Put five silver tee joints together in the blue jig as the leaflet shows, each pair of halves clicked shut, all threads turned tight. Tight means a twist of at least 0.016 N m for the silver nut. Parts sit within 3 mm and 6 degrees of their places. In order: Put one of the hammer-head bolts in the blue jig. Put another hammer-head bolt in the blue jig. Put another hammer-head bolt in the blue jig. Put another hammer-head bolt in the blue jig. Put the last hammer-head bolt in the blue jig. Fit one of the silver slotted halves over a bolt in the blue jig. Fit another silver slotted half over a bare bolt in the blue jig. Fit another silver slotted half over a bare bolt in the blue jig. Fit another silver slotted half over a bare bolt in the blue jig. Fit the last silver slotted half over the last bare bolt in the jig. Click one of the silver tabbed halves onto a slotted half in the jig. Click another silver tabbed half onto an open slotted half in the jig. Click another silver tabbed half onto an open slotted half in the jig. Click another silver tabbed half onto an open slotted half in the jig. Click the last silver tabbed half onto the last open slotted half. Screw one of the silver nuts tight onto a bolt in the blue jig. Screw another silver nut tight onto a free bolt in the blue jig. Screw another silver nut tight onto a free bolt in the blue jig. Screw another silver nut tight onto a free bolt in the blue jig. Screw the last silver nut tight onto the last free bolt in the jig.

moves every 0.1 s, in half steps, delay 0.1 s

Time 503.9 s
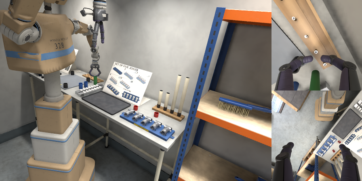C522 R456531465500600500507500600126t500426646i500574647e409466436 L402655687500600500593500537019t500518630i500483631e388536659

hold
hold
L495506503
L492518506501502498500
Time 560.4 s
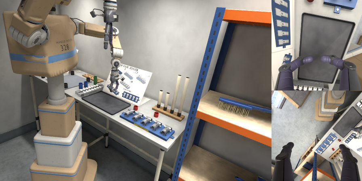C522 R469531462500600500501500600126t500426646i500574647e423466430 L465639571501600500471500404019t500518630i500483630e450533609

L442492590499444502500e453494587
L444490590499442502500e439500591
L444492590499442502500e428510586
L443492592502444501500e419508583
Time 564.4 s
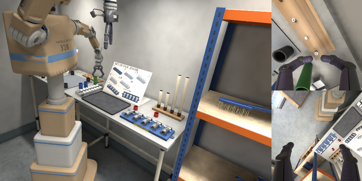C522 R469531462500600500501500600126t500426646i500574647e423466430 L412657679500600499593500536019t500518630i500483630e395540651

L499524498
L498518499
L496510499
L497502497
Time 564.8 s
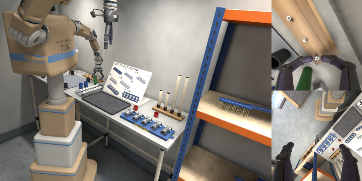C522 R469531462500600500501500600126t500426646i500574647e423466430 L411663679500600499593500537019t500518630i500483630e397545649

hold
L499496498502500501500
hold
hold
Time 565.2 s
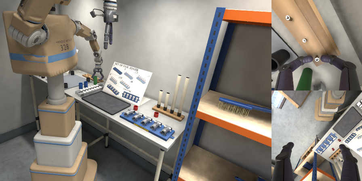C522 R469531462500600500501500600126t500426646i500574647e423466430 L411663679500600500593500537019t500518630i500483630e398545649

Lt500494500i500504500
hold
Li500504500
Lt500497500i500504500
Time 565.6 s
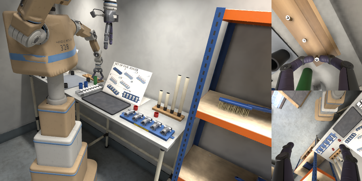C522 R469531462500600500501500600126t500426646i500574647e423466430 L411663679500600500593500537010t500513630i500486630e398545649

Lt500497500i500504500
Lt500502500i500504500
L499496498t500501499i500502499
Lt500498498i500504497
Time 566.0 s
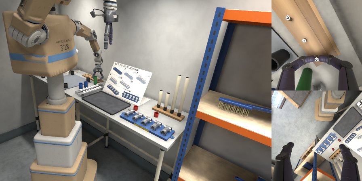C522 R469531462500600500501500600126t500426646i500574647e423466430 L411663679500600500593500537008t500513630i500489631e398545649

Lt500495497i500506496
hold
Lt500495497i500506497
Lt500495498
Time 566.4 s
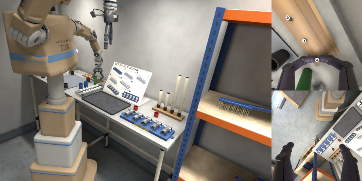C522 R469531462500600500501500600126t500426646i500574647e423466430 L411663679500600500593500537006t500512629i500489629e398545649

hold
L499494498
L499492498
hold
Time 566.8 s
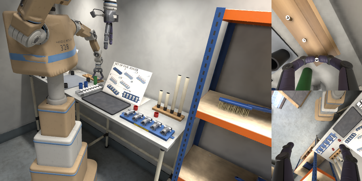C522 R469531462500600500501500600126t500426646i500574647e423466430 L412662679500600500593500537005t500511629i500489629e397544649

hold
hold
L497482497
L497466497
L499448496501498498500
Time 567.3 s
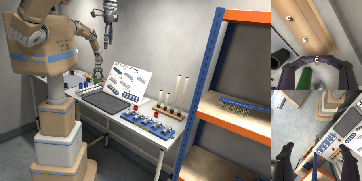C522 R469531462500600500501500600126t500426646i500574647e423466430 L411660679500600500593500537005t500511629i500489629e396541650

L501434490500494500500
L506420472498484499500
L513414454498474499500
L522430429498460501500
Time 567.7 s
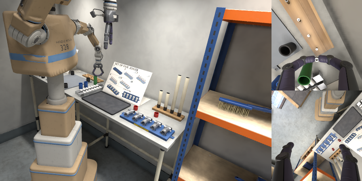C522 R469531462500600500501500600126t500426646i500574647e423466430 L413646676501600501590499544005t500511629i500489629e384529653

L529454410498448501500
L536478402499442502500
L539490397500440500500
L541498397498442499500
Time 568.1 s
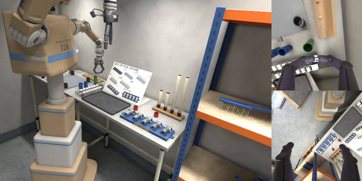C522 R469531462500600500501500600126t500426646i500574647e423466431 L420638657500600501566499575005t500511629i500489629e382528653

L541498397498442499500
L542498400499442502500
L542498400499446502500
L545498398498446499500
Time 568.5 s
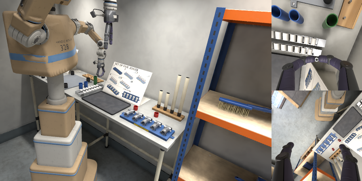C522 R469531462500600500501500600126t500426646i500574647e423466431 L429638635500600501529499596005t500511629i500489629e394532652

L546498401498446499500e585524478
L549498399500448500500e596526468
L548498403500450500500e596524460
L548498401500450500500
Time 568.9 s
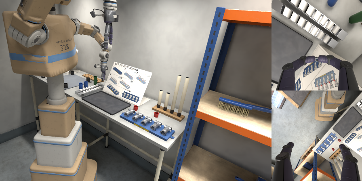C522 R469531462500600500501500600126t500426646i500574647e423466431 L439638614500600500491500600005t500511629i500489629e413538646

L550498404500450500500
L552498402500450500500
L550498404500450500500
L550498404500450500500
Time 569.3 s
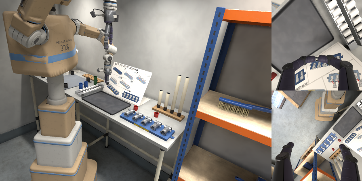C522 R469531462500600500501500600126t500426646i500574647e423466431 L451638593500600500456500590005t500511629i500489629e432543632

L550500402499450498500
L550500402499448498500e562514411
L550500404500446500500e560502404
L550498404500446500500e553500400
